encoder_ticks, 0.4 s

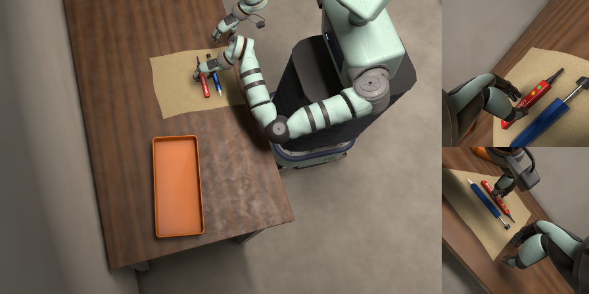R joints 122 78 -106 139 -148 73 -108, 483 -165 48, 0 -1 -100, 99 14 -1, 27, tips 13 20 104, 18 59 105, 4 60 106. L joints 86 26 -57 98 68 -118 116, 590 -32 29, 11 0 -99, -99 0 -11, 22, tips 13 -21 105, 18 -55 106, 4 -56 105. Torso joints 109. Base. Camera 812 644 1234, -17 -31 -93, -97 24 9
3433,2933,837,3630,368,2877,824,27,13,20,104,18,59,105,4,60,106,3024,2341,1397,3167,2826,700,3370,22,13,-21,105,18,-55,106,4,-56,105,109,0,0,2048

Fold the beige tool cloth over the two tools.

3435,2887,852,3621,364,2900,850,29,13,19,105,18,59,105,4,60,106,3014,2405,1426,3304,2954,600,3432,31,13,-17,105,18,-61,106,4,-60,105,109,0,0,2048
